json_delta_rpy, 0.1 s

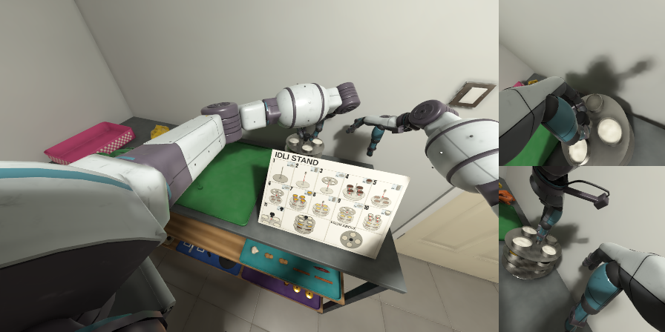R 959 103 194, 11 18 -98, 52 83 21, 119, tips 21 -14 152, 30 130 154, 6 130 154. L 871 313 172, 0 -1 -100, -17 -99 1, 27, tips 22 -34 153, 33 -82 154, 9 -81 154. Base. Head 42 43. Camera 160 55 629, 54 49 -69, 67 -74 0

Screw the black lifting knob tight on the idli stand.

{"left": {"position": {"x": -0.1, "y": 0.1, "z": -0.8}, "rotation": {"roll": 0.0, "pitch": 0.0, "yaw": -5.0}, "grip": 0.10, "thumb": {"thumb_x": 0.1, "thumb_y": -1.1, "thumb_z": 0.1}, "index": {"index_x": 0.2, "index_y": 1.9, "index_z": -0.3}, "middle": {"middle_x": 0.0, "middle_y": 1.6, "middle_z": -0.4}}}
